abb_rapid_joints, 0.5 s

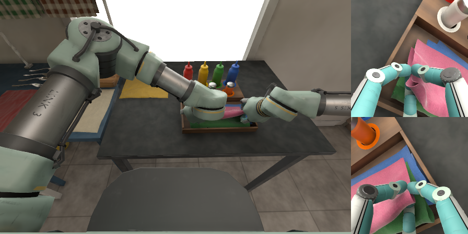R joints 100 60 -115 130 -159 82 31, 507 -298 54, 59 -7 -81, -72 -49 -49, 2, tips 0 -12 144, 4 1 144, -9 4 144. L joints 103 -4 -114 105 -146 98 59, 502 -67 57, 58 9 -81, 74 -47 48, 1, tips 0 11 144, 6 -1 144, -8 -3 144. Torso joints 281. Base. Head 0 50. Camera 103 -2 511, 64 0 -77, 0 -100 0
T_ROB_R: MoveAbsJ [99.7,60.1,-115.2,130.2,-159.2,82.3,30.8], vmax, fine, tool0;
T_ROB_R: g_MoveTo 2.2;
T_ROB_R: Set_thumb [0.0,-12.3,144.3];
T_ROB_R: Set_index [4.5,1.0,144.2];
T_ROB_R: Set_middle [-9.3,4.5,144.4];
T_ROB_L: MoveAbsJ [102.5,-4.2,-113.6,105.0,-146.4,97.8,59.3], vmax, fine, tool0;
T_ROB_L: g_MoveTo 1.4;
T_ROB_L: Set_thumb [0.0,10.8,143.8];
T_ROB_L: Set_index [6.3,-1.4,143.8];
T_ROB_L: Set_middle [-8.3,-3.1,144.2];
Set_torso [280.5];
Set_base [0.0,0.0,0.0];
Set_head [-0.1,50.0];

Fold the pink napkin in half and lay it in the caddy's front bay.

T_ROB_R: MoveAbsJ [100.0,60.4,-115.1,130.2,-158.6,82.3,30.2], vmax, fine, tool0;
T_ROB_R: g_MoveTo 47.1;
T_ROB_R: Set_thumb [0.0,-31.7,146.5];
T_ROB_R: Set_index [27.9,15.8,146.4];
T_ROB_R: Set_middle [-28.0,16.1,146.3];
T_ROB_L: MoveAbsJ [102.8,-4.0,-113.5,105.3,-146.2,97.9,59.2], vmax, fine, tool0;
T_ROB_L: g_MoveTo 47.0;
T_ROB_L: Set_thumb [0.0,32.3,146.4];
T_ROB_L: Set_index [27.9,-16.0,147.0];
T_ROB_L: Set_middle [-27.3,-15.6,146.5];
Set_base [-0.1,-0.2,0.0];
